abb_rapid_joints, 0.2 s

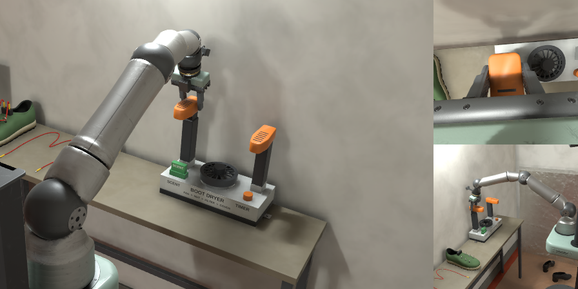R joints 4 53 25 54 -26 60 19, 777 89 294, 30 1 -96, 0 -100 -1, 46. Torso joints 567. Base. Camera -631 -595 975, 82 34 -46, 43 -90 10
MoveAbsJ [3.7,53.2,25.3,54.1,-26.0,60.0,19.2], vmax, fine, tool0;
g_MoveTo 46.0;
Set_torso [566.6];
Set_base [0.0,0.0,0.0];

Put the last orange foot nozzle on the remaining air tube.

MoveAbsJ [3.6,53.3,25.2,54.2,-26.0,59.8,19.4], vmax, fine, tool0;
g_MoveTo 36.3;
Set_base [0.0,0.2,0.0];
